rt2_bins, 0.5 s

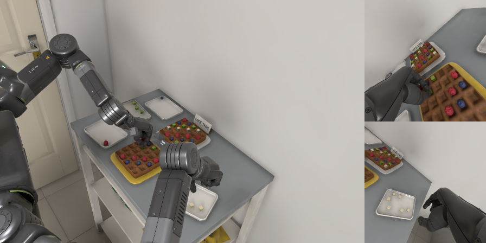R 492 -282 173, 0 0 -100, 98 18 0, 12, tips 15 27 125, 15 66 126, 6 44 74, -10 40 66, -22 39 60. L 481 63 49, 0 1 -100, -99 -12 0, 0, tips 16 -41 124, 16 -54 125, 6 -44 68, -10 -41 61, -21 -40 55. Base. Camera 145 -672 827, 44 63 -63, 85 -53 6

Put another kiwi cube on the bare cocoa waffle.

0 128 128 128 128 128 128 222 128 128 128 128 128 128 128 128 128 128 128 128 128 128 128 127 128 127 128 128 128 236 128 138 129 127 120 129 128 128 133 128 128 130 128 128 130 128 128 128
